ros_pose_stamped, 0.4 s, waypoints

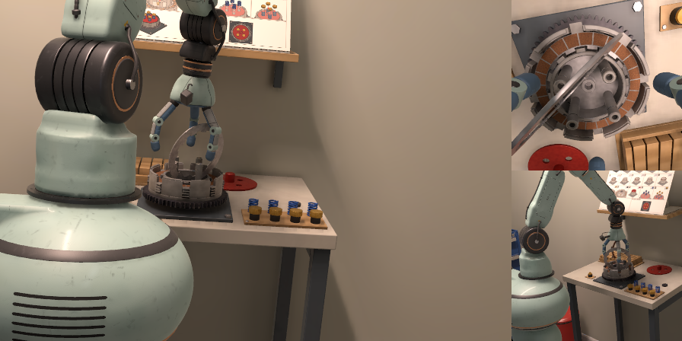R 371 -148 129, 1 7 -100, 64 77 6, 112, tips 0 -64 146, 55 32 147, -56 32 146. Base. Camera -1035 -135 431, 97 -11 -24, -9 -99 9
pose: {position: {x: 0.3714, y: -0.1484, z: 0.1293}, orientation: {x: -0.338, y: -0.940, z: -0.036, w: 0.009}}
gripper: {position: 0.1121}
thumb: {thumb_x: 0.0000, thumb_y: -0.0636, thumb_z: 0.1465}
index: {index_x: 0.0554, index_y: 0.0318, index_z: 0.1470}
middle: {middle_x: -0.0559, middle_y: 0.0325, middle_z: 0.1465}
base: {forward: 0.0000, left: 0.0000, turn_left: 0.000}

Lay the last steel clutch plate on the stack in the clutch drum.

pose: {position: {x: 0.3729, y: -0.1488, z: 0.1421}, orientation: {x: -0.355, y: -0.934, z: -0.047, w: -0.004}}
gripper: {position: 0.0982}
thumb: {thumb_x: 0.0000, thumb_y: -0.0587, thumb_z: 0.1465}
index: {index_x: 0.0488, index_y: 0.0283, index_z: 0.1469}
middle: {middle_x: -0.0469, middle_y: 0.0273, middle_z: 0.1464}
base: {forward: -0.0001, left: -0.0001, turn_left: 0.000}
